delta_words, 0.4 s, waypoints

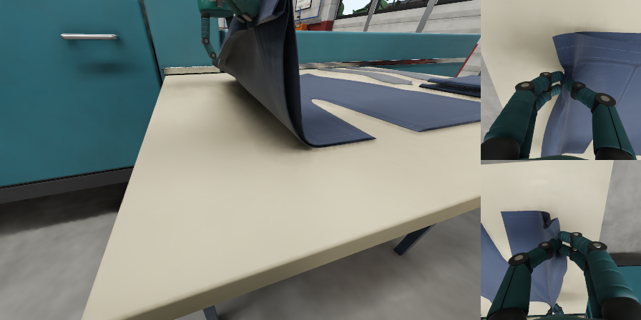R 8 -32 190, -1 100 0, -96 -1 -29, 0, tips 0 -9 144, 12 4 147, -12 3 146. L -56 35 547, 0 100 0, 96 0 29, 0, tips 0 13 145, 12 -4 147, -12 -4 146. Base. Head 23 34. Camera 906, 0 56 83, 100 0 0

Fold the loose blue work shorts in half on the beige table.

R right 35 up 30 away 11 tipaway 0t500528482i500476486m500478486 L right 9 up 16 away 3 tipaway 0 open 1t500471482i500525485m500523487 B500500500
